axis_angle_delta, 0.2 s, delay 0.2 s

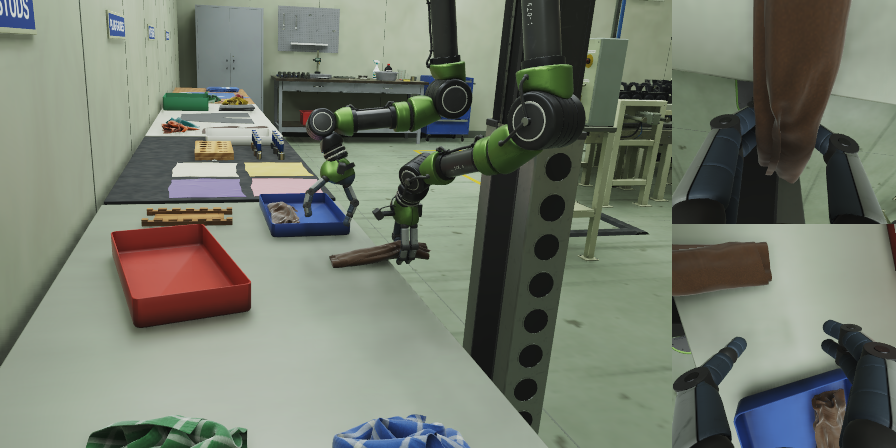R 332 -154 908, 26 32 -91, 97 -9 24, 84, tips 0 -51 146, 12 50 147, -12 50 147. L 165 -43 830, 0 1 -100, 6 -100 -1, 6, tips 0 12 146, 12 -11 147, -12 -10 147. Base. Camera 637 1257 1316, -22 -93 -29, -98 21 4

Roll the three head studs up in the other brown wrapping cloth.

right rotation: 0.18 -0.79 0.59 0.1; gripper: 8.5; thumb: 0.0 0.0 0.0; index: 0.0 0.0 0.0; middle: 0.0 0.0 0.0
left position: 0.2 0.4 1.0; rotation: -0.46 -0.25 -0.85 1.7; gripper: 0.2; thumb: 0.0 -0.2 -0.1; index: 0.0 0.2 -0.1; middle: 0.0 0.0 0.0
base: 0.0 0.0 0.0
